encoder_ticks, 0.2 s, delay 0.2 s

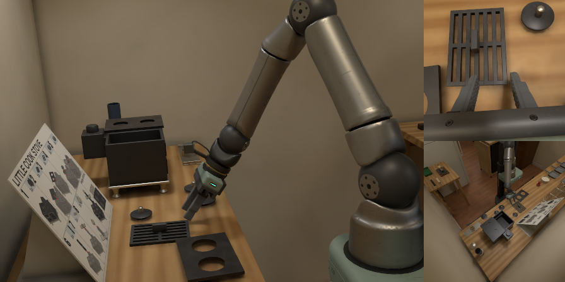R joints 67 29 18 126 77 19 54, 421 -315 44, 58 1 -82, 2 -100 0, 44. Torso joints 461. Base. Camera 485 897 606, -10 -95 -30, -99 13 -5
2812,2375,2256,3478,2923,2268,2661,44,461,0,0,2048

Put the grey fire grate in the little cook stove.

2698,2310,2212,3457,2815,2269,2890,44,461,0,0,2048
